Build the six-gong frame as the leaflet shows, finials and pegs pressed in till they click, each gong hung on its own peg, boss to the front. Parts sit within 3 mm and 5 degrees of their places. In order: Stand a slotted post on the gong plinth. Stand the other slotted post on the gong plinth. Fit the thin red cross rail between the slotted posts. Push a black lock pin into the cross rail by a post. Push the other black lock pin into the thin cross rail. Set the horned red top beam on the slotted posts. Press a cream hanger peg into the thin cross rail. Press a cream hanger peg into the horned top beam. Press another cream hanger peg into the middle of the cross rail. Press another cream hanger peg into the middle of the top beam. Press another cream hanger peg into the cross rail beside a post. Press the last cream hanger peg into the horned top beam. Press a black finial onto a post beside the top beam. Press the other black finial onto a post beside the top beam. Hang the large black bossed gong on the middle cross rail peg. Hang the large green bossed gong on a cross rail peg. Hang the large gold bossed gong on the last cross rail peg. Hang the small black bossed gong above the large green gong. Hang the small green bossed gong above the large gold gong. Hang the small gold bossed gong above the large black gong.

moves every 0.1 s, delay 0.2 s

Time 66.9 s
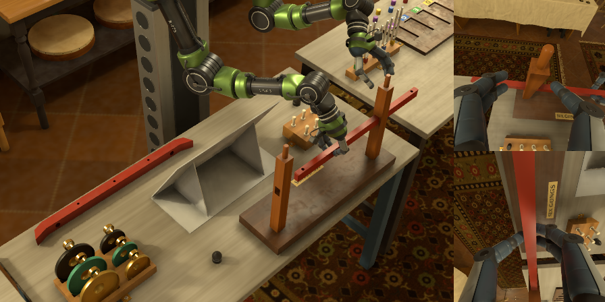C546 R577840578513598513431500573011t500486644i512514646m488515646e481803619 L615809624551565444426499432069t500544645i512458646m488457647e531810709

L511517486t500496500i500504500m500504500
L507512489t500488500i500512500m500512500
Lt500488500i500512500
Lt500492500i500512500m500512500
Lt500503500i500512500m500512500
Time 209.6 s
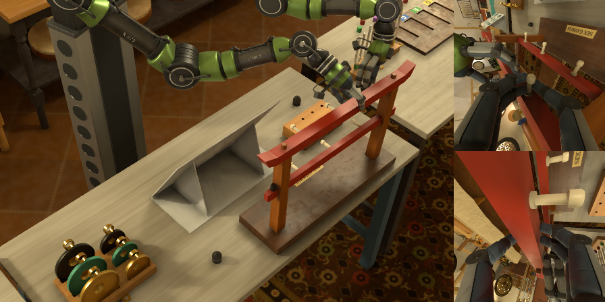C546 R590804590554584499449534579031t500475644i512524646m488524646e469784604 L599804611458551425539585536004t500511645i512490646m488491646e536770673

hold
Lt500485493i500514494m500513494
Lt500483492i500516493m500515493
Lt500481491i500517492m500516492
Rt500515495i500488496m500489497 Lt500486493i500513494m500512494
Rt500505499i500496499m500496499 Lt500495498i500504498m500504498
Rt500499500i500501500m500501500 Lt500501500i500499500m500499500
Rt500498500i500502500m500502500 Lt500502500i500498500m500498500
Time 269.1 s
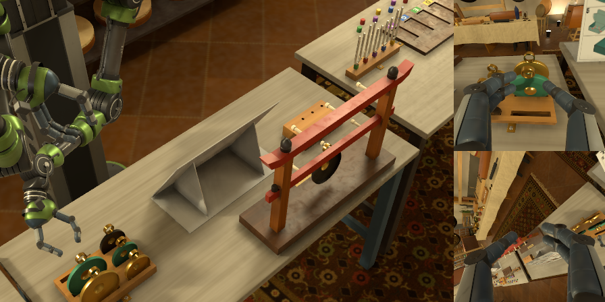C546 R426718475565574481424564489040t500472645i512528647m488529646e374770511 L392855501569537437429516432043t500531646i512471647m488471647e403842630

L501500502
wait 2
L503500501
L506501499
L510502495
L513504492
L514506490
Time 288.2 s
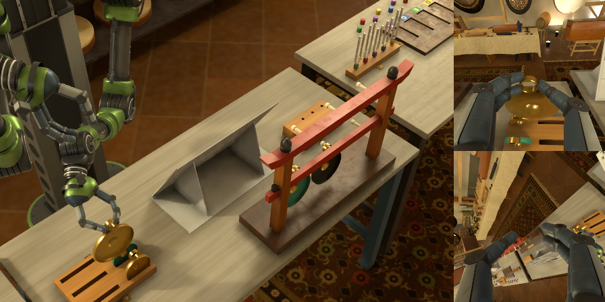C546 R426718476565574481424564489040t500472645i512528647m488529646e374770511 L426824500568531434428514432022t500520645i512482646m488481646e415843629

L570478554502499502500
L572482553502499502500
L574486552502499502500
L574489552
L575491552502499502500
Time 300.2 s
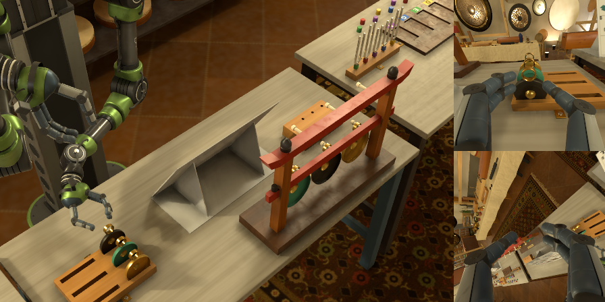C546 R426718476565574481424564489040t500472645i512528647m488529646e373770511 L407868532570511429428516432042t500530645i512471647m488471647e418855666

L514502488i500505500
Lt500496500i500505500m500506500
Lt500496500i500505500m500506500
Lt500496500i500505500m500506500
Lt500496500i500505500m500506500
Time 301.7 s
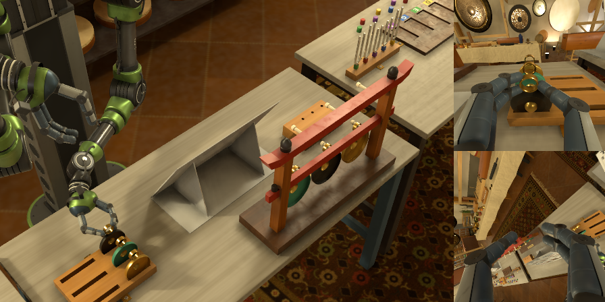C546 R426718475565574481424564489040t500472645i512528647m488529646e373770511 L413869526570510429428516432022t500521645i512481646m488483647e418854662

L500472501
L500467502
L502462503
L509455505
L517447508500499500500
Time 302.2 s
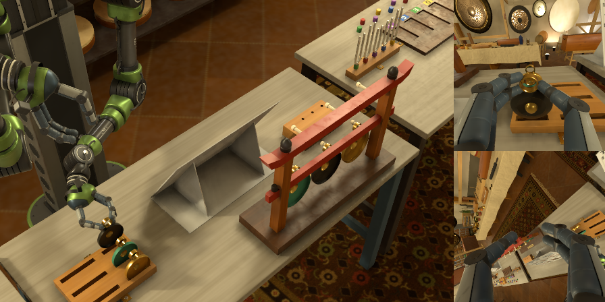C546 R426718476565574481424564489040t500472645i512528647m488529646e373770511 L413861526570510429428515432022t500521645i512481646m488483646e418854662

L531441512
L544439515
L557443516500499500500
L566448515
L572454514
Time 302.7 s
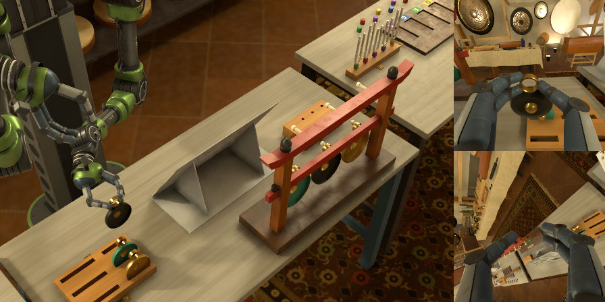C546 R426718475565574481424564489040t500472645i512528647m488529646e373770511 L421841529570510429429515432022t500521645i512481646m488483646e419855664

L576459513
L579464513
L581468513500499500500
L582472514
L583475516
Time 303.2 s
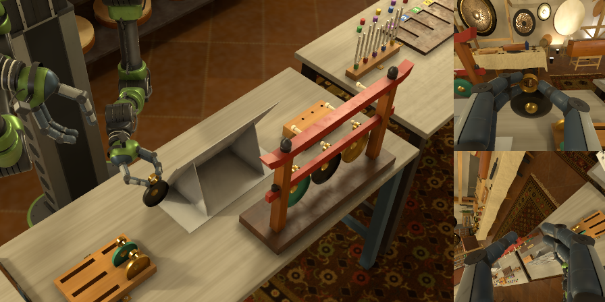C546 R426718475565574481424564489040t500472645i512528647m488529646e373770511 L451822535570511430429516431022t500521645i512481646m488483646e423855665

L583478519
L583481523500500500500
L582483529
L580485535500501500500
L578487541
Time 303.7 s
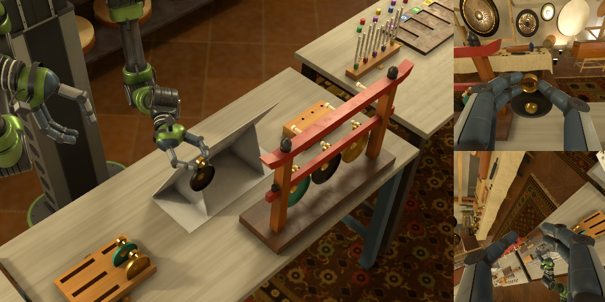C546 R426718475565574481424564489040t500472645i512528647m488529646e373770511 L483812541571511430429516431022t500521645i512481646m488483646e429854660

L575489546501501500500
L572490550
L570492553501501501500
L567493552
L564495548
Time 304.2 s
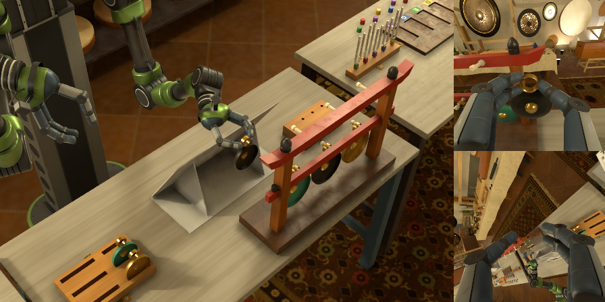C546 R426718476565574481424564489040t500472645i512528647m488529646e373770511 L513807557569512429428516432022t500521645i512481646m488483646e439853659

L556496536
L548498522501500500500
L535499508
L524500498
L514501495500500500500
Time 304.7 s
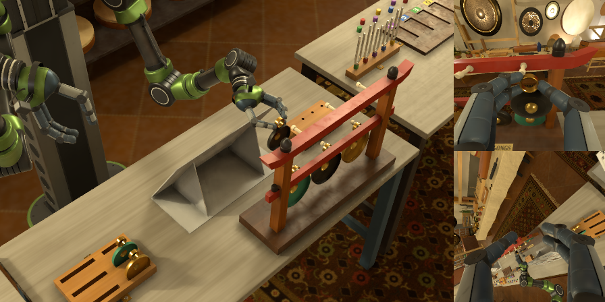C546 R426718476565574481424564489040t500472645i512528647m488529646e373770511 L536805572569513428427516433022t500521645i512481646m488483646e451850660

L508501496
hold
hold
hold
hold
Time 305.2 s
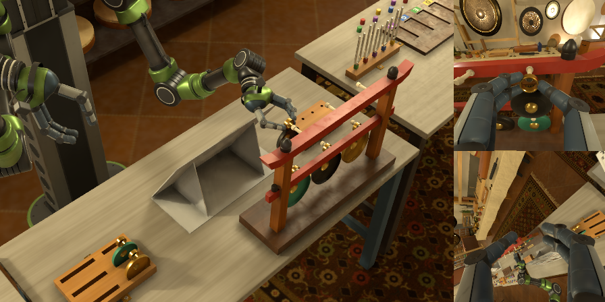C546 R426718475565574481424564489040t500472645i512528647m488529646e373770511 L541805570568513428427516433022t500521645i512481646m488483646e456848658

L502502500
L504503498
L507502494
L510502491
L512501489
L512501488
L511501489
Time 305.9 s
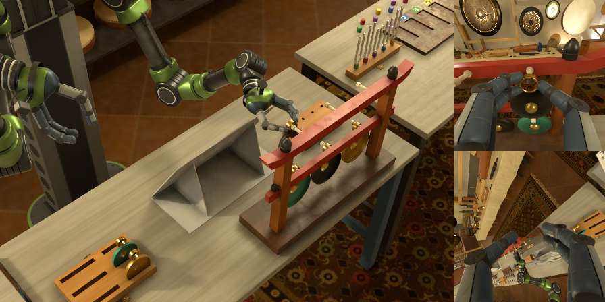C546 R426718475565574481424564489040t500472645i512528647m488529646e373770511 L542805569569513428427516433022t500521645i512481646m488483646e457847657

L508503491
L506503495
L504505497
L503506500
L502506500
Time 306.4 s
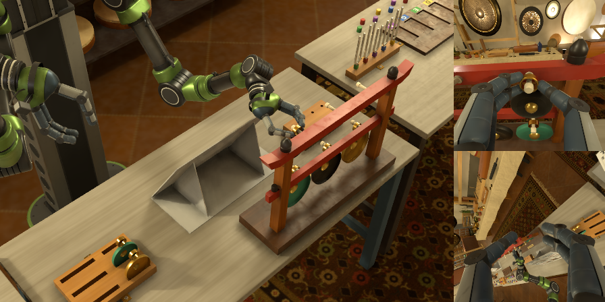C546 R426718475565574481424564489040t500472645i512528647m488529646e373770511 L546806564568513428427516433022t500521645i512481646m488483646e460845654

L501505501
hold
hold
hold
Lt500489496i500509497m500509497
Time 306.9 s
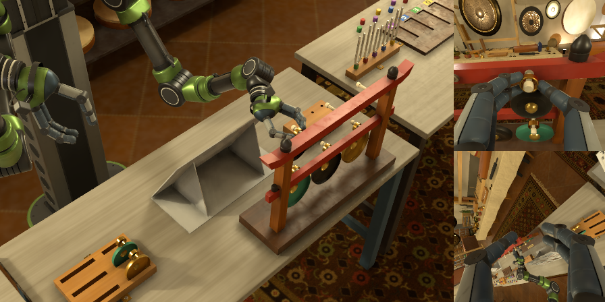C546 R426718475565574481424564489040t500472645i512528647m488529646e373770511 L547807564569513428427516433022t500521645i512481646m488483646e460845654

Lt500496499i500503499m500503499
L501502502t500501500i500499500m500499500
Lt500502500i500498500m500498500
Lt500503500i500497500m500497500
Lt500504500i500496500m500496500
Lt500508500i500492500m500491500
L500501501t500505500
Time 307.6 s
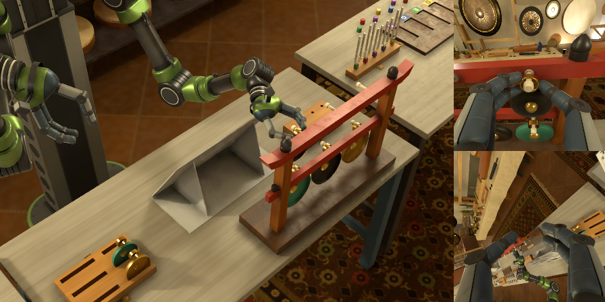C546 R426718475565574481424564489040t500472645i512528647m488529646e373770511 L547808564569513428427516433027t500523645i512479646m488481647e460845654

hold
Li500498500
L500501502t500500501
L495500507
L489499514t500501500i500499500m500499500
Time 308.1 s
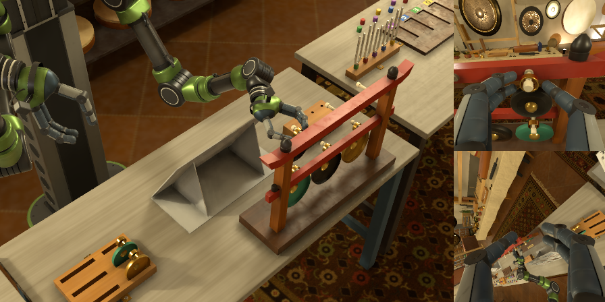C546 R426718475565574481424564489040t500472645i512528647m488529646e373770511 L547808564569513428427516433041t500529645i512472646m488472647e460845654

L480498521500499501500t500501500
L470498526501499502500m500499500
L455501521503499505500
L441505513504499507500
L429509502505500507500
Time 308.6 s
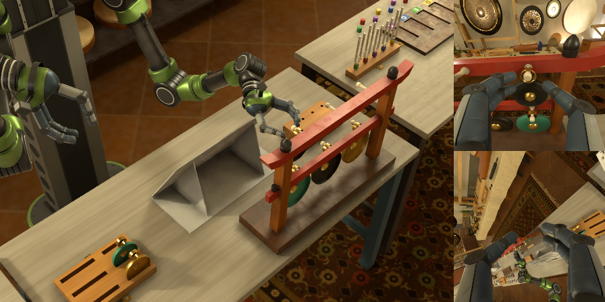C546 R426718476565574481424564489040t500472645i512528647m488529646e373770511 L540807570569514429428515433042t500530645i512471647m488471647e456847657

L422512494505501507500
L418513488505501506500
L417513484505501505500
L417513482505501503500
L417513481505500502500
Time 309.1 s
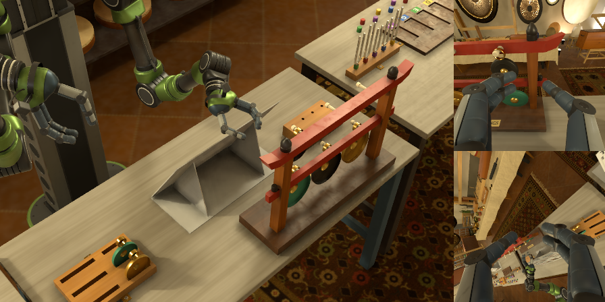C546 R426718475565574481424564489040t500472645i512528647m488529646e373770511 L511811568567525430426513434043t500530646i512471647m488471647e441853662

L418515481504500500500
L418517481503499499500
L419521480502498498500
L420525480501497497500
L422531479500497497500
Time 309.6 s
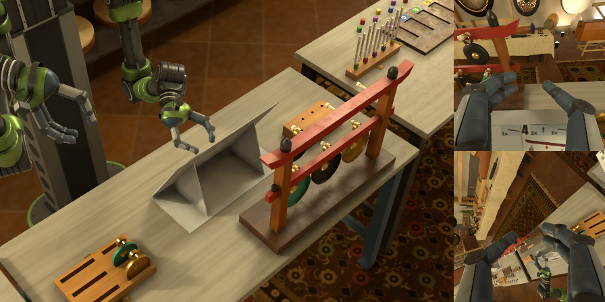C546 R426718475565574481424564489040t500472645i512528647m488529646e373770511 L479816560568530433427516434043t500530646i512471647m488471647e427855668

L424537478499497496500
L427542477498498496500
L431548475498499496500
L435552473497499497500
L438554471497500498500
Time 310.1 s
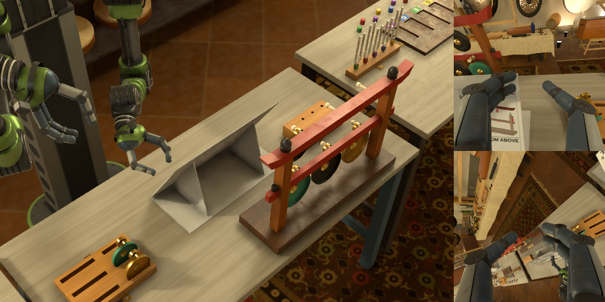C546 R426718476565574481424564489040t500472645i512528647m488529646e373770511 L449829550573527437432520430043t500530646i512471647m488471647e422855675

L441556469497501499500
L444557467497501500500
L449555465497502500500
L454552465497503501500
L465545467497505501500
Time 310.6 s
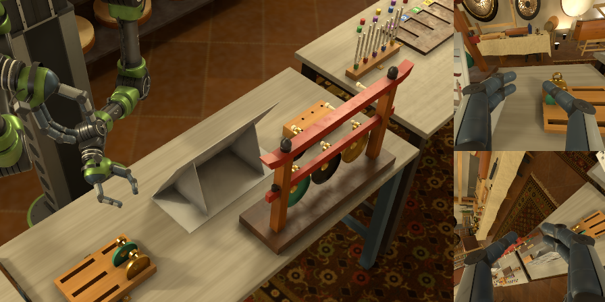C546 R426718475565574481424564489040t500472645i512528647m488529646e373770511 L425850538574523437433519428043t500530646i512471647m488471647e421855671

L476536471498506501500
L490524477498505501500
L500514484
L505508490499502500500
L505504495
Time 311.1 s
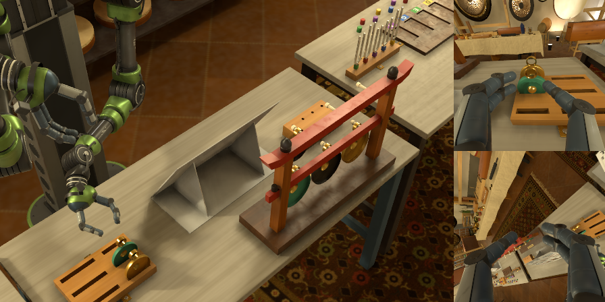C546 R426718475565574481424564489040t500472645i512528647m488529646e373770511 L414865525570521432429516431043t500530646i512471647m488471647e417854660

L504502498500501500500
hold
hold
hold
hold
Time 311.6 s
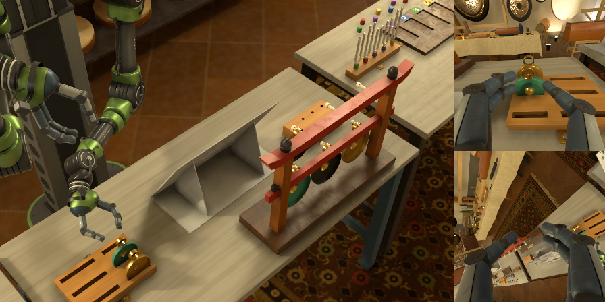C546 R426718476565574481424564489040t500472645i512528647m488529646e373770511 L415867523569521431428516432043t500530646i512471647m488471647e417854658

L503500500
L505500498
L509501494
L512502491
L514504488
L515504487
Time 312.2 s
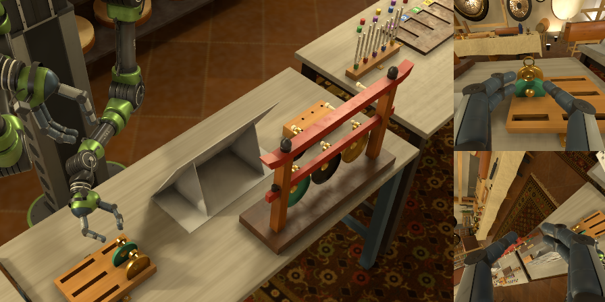C546 R426718476565574481424564489040t500472645i512528647m488529646e373770511 L417867521569521431428516432043t500530646i512471647m488471647e417854658

L515505487
L514504488
L510503492
hold
hold
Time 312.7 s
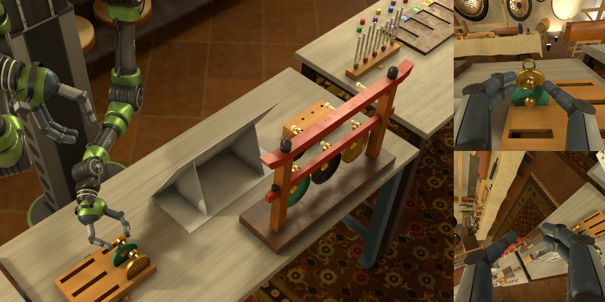C546 R426718475565574481424564489040t500472645i512528647m488529646e373770511 L422868516569521431428516432043t500530646i512471647m488471647e417853654

L502500501t500496500i500504500m500505500
L501500501t500495500i500505500
Lt500495500m500505500
Lt500495500i500505500m500505500
Lt500495500i500505500m500505500
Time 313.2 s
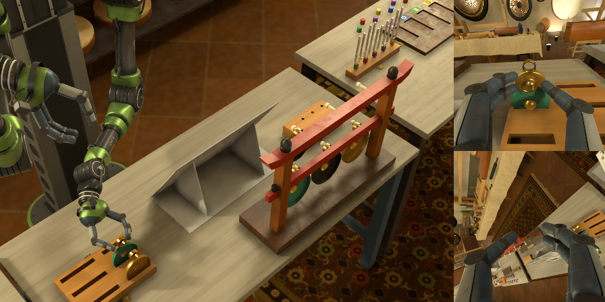C546 R426718476565574481424564489040t500472645i512528647m488529646e373770511 L423869515569521431428516432036t500527645i512474646m488475647e418853653

Lt500495500i500505500m500505500
Lt500495500i500505500m500505500
Lt500498500i500505500m500501500
Li500501500m500502500
Lt500493497i500504498m500506498
Lt500487495i500509497m500511496
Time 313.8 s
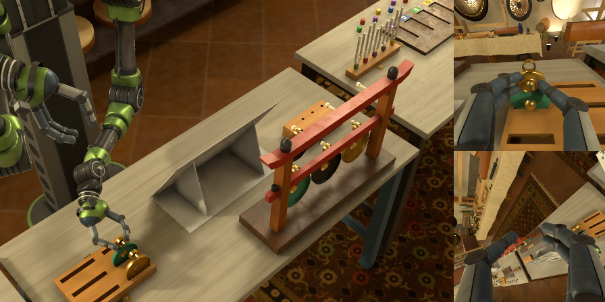C546 R426718476565574481424564489040t500472645i512528647m488529646e373770511 L423869515569521431428516432025t500521646i512480647m488479647e418853653

Lt500486494i500510496m500512495
Lt500486495i500510497m500512496
Li500510497
Lm500512496
Lt500486495i500511497
Lm500513496
hold
Lt500485495i500512496
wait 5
L500493502
L500487502
L500478502
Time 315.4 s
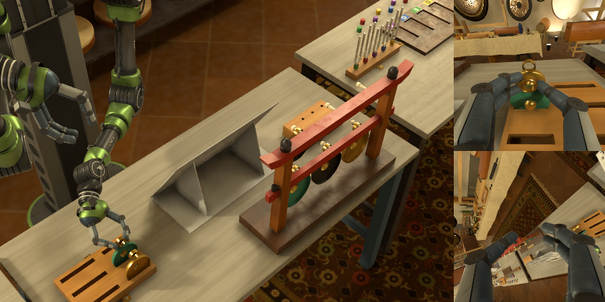C546 R426718475565574481424564489040t500472645i512528647m488529646e373770511 L423869515569521431428516432022t500519645i512481646m488480647e418853653

L501472502
L503466502
L506462504
L514456509
L524450515500501500500
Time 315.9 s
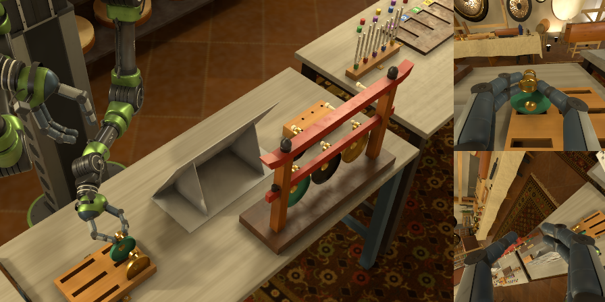C546 R426718475565574481424564489040t500472645i512528647m488529646e373770511 L423861515569521431428516432022t500519645i512481646m488480647e418853653

L537444522
L548442527501501500500
L556443531501501500500
L561447534501502499500
L565453536501502499500
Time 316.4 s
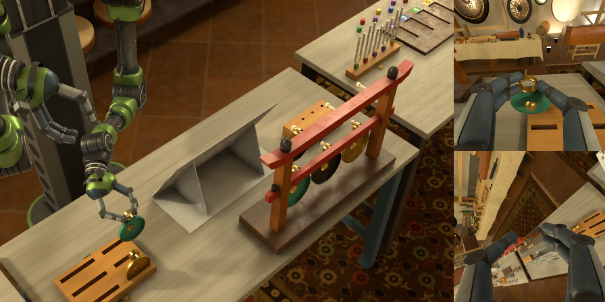C546 R426718475565574481424564489040t500472645i512528647m488529646e373770511 L433841521569521430427516433022t500519645i512481646m488480647e420853656

L568459538
L571464540501501500500
L573470542501501500500
L575475543
L575480544
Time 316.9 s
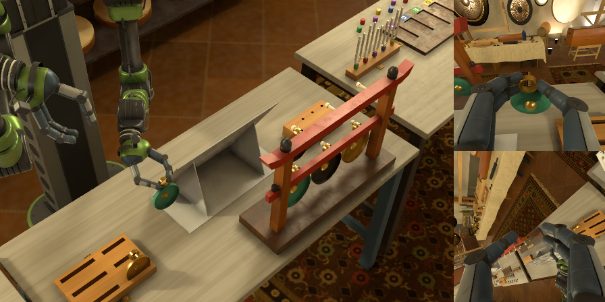C546 R426718475565574481424564489040t500472645i512528647m488529646e373770511 L455824532567522429426517435022t500519645i512481646m488480647e425854660

L575484546500500500500
L575487547
L575489549501500500500
L574492550
L574493551
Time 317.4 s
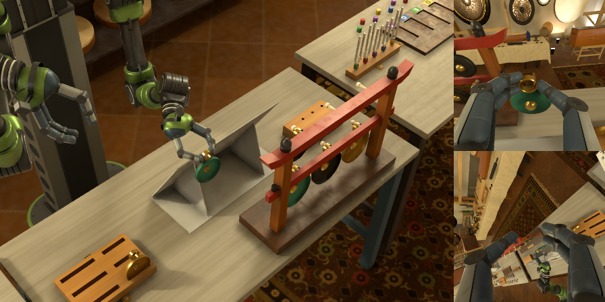C546 R426718475565574481424564489040t500472645i512528647m488529646e373770511 L486814551566523428425517436022t500519645i512481646m488480647e431854662

L573494552
L572494553500499501500
L571494554
L571494554
L571494555500499500500
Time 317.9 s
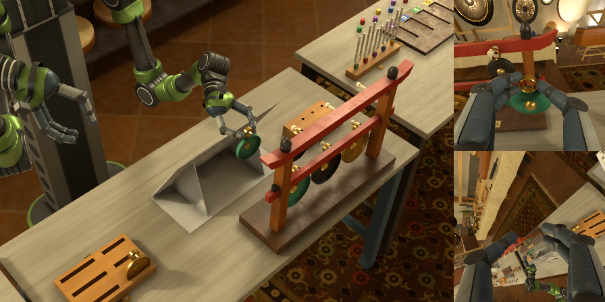C546 R426718475565574481424564489040t500472645i512528647m488529646e373770511 L515811570565524428424517437022t500519645i512481646m488480647e441853662

L570494555500498500500
L570494555t500486495m500514495
L570494555
L571494554499498500500
L572493553
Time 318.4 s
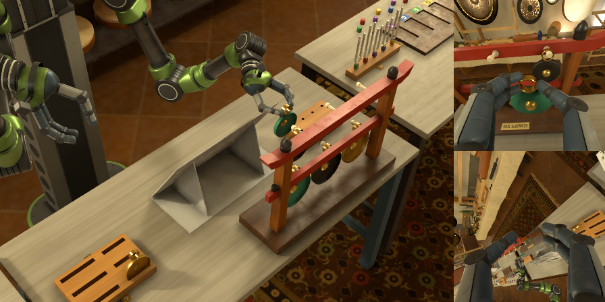C546 R426718476565574481424564489040t500472645i512528647m488529646e373770511 L542808591566524429425517436022t500519645i512481646m488480647e457848665

L572493551
L571494547500498500500
L569495541
L562496529
L553497518
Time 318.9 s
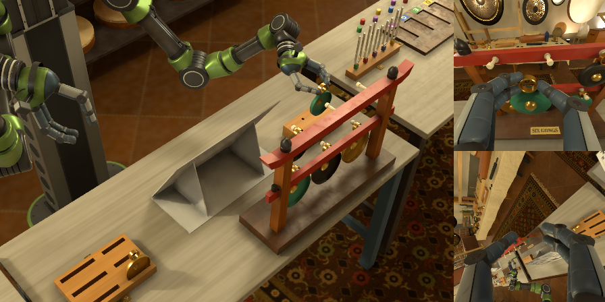C546 R426718476565574481424564489040t500472645i512528647m488529646e373770510 L567806610567523429426516435022t500519645i512481646m488481647e476838671

L539499505500499501500
L526500497
L514501494
L508501496500499500500
hold
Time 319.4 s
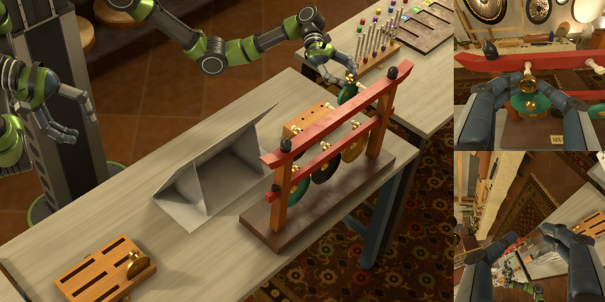C546 R426718476565574481424564489040t500472645i512528647m488529646e373770510 L589804618567524430426516434022t500519645i512481646m488481647e490827674

hold
L501500501
hold
hold
hold
hold
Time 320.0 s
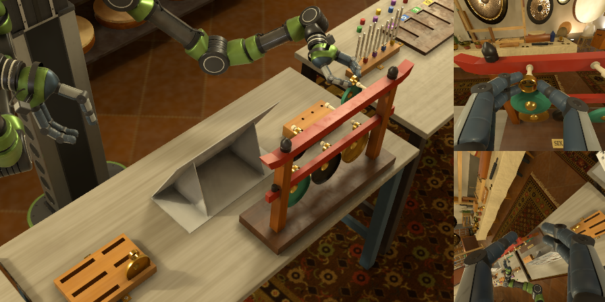C546 R426718476565574481424564489040t500472645i512528647m488529646e373770510 L591804617568524431427515434022t500519645i512481646m488481647e491826673

L501502501
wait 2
L503504500500500499500
L504505497500499497500
L507505494
L510503490
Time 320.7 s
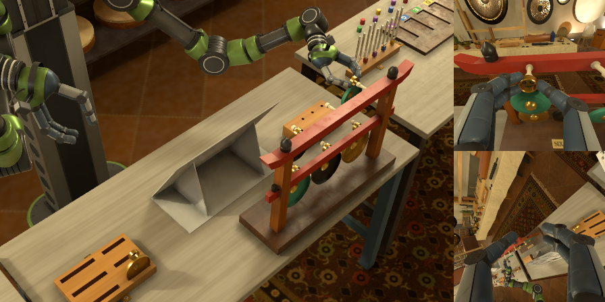C546 R426718475565574481424564489040t500472645i512528647m488529646e373770510 L592805616568524431427516433022t500519645i512481646m488481647e491826673

L512501488
L513501488
L512502489
L510503492
L507504495
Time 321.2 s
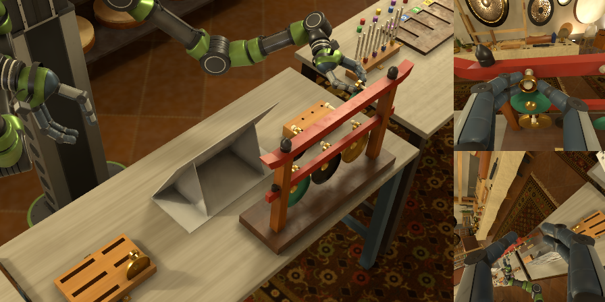C546 R426718475565574481424564489040t500472645i512528647m488529646e373770510 L595805613569522431428517433021t500519645i512481646m488481647e492825671

L505505497
L503506499
L502506500
L501505501
hold
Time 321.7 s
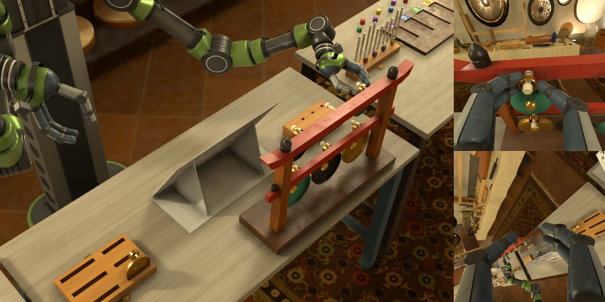C546 R426718475565574481424564489040t500472645i512528647m488529646e373770510 L598806610569522431428517433022t500519645i512481646m488481647e493823670

hold
hold
Lt500488496m500513496
Lt500494498i500505498m500506498
Lt500501500i500499500m500499500
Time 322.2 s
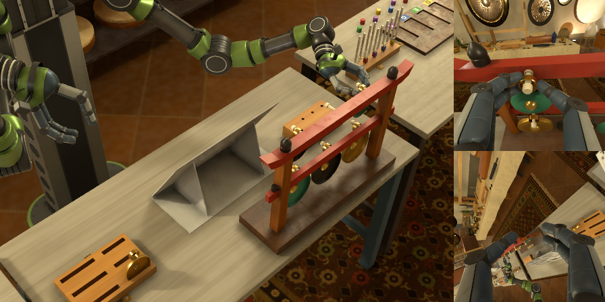C546 R426718475565574481424564489040t500472645i512528647m488529646e373770510 L597807610569522431428517433021t500519645i512481646m488481647e493823670

Lt500502500i500498500m500498500
Lt500503500i500497500m500497500
Lt500504500i500496500m500496500
Lt500508500i500492500m500493500
Lt500506500i500494500
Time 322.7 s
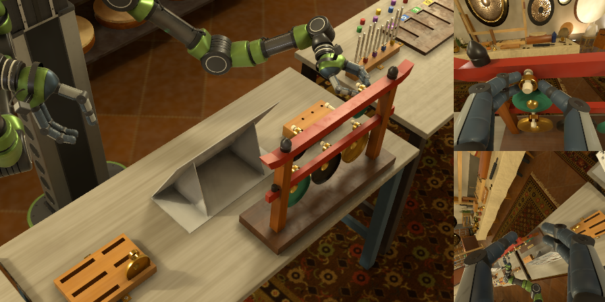C546 R426718475565574481424564489040t500472645i512528647m488529646e373770510 L597807610569522431428517433027t500522645i512478646m488478647e493823670

L501501501
Lt500502500
hold
L498500505
L492499510t500501500i500499500m500499500
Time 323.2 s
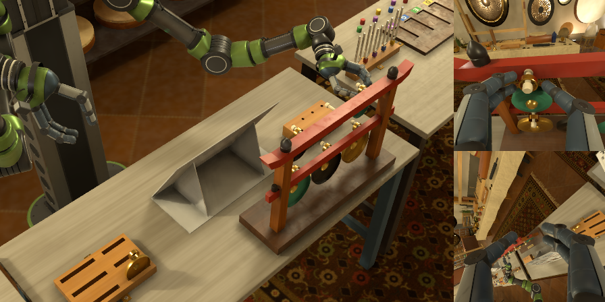C546 R426718475565574481424564489040t500472645i512528647m488529646e373770510 L597807610569522431428517433040t500529645i512472646m488472647e493823670

L483496517
L474494522
L462493514
L450495500502501501500
L439497482503501501500
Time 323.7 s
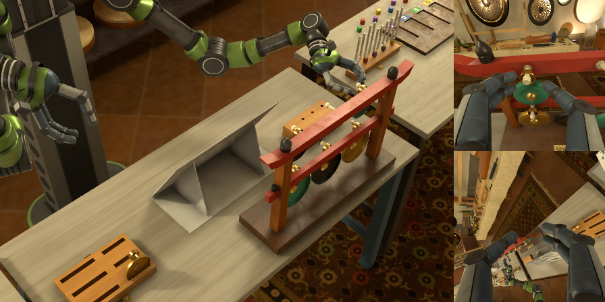C546 R426718475565574481424564489040t500472645i512528647m488529646e373770510 L592806614569522432428517433042t500530645i512471646m488471647e490826672

L433498469504501501500
L430499460504501501500
L430500456504502501500
L431501454504502501500
L432501452504502501500
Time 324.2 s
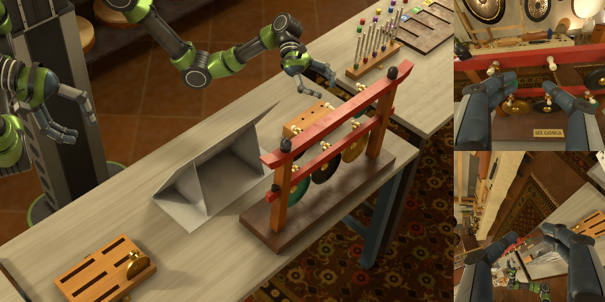C546 R426718475565574481424564489040t500472645i512528647m488529646e373770510 L570804607569525432428519434042t500530645i512471646m488471647e477838669

L432502451504502501500
L433502450504502501500
L433504449504502501500
L433505449504501501500
L434506449504501501500
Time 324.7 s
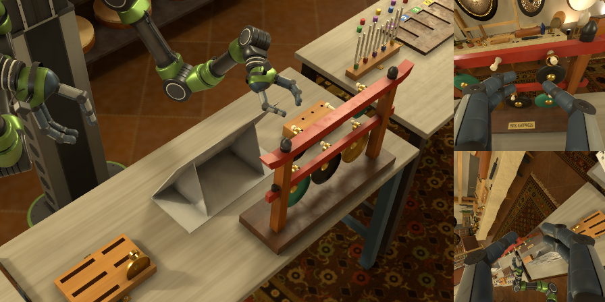C546 R426718475565574481424564489040t500472645i512528647m488529646e373770511 L541805585567531433426523437042t500530645i512471646m488471647e463845661

L434507449503501501500
L434509450503501501500
L434511450
L434514450502501501500
L434516451502501501500
